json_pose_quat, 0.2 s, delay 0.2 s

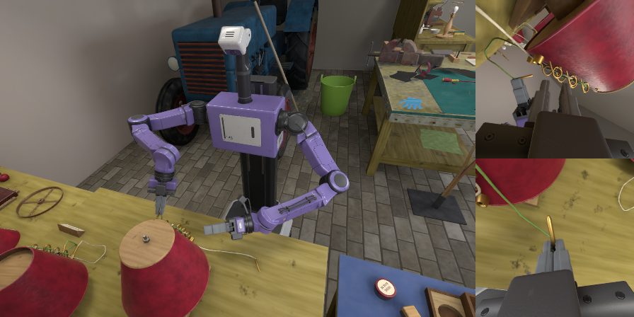R 582 -155 121, 49 -6 -87, 38 -88 28, 5. L 599 56 118, 56 -82 9, 52 43 74, 17. Base. Camera 990 383 787, -72 -34 -61, -37 92 -8
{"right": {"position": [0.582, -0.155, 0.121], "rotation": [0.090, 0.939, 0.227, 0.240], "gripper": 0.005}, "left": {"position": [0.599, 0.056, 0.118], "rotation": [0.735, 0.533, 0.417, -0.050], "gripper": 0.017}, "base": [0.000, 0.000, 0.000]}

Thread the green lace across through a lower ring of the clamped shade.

{"right": {"position": [0.591, -0.111, 0.142], "rotation": [0.298, 0.820, 0.424, 0.243], "gripper": 0.000}, "left": {"rotation": [0.737, 0.528, 0.419, -0.051]}}
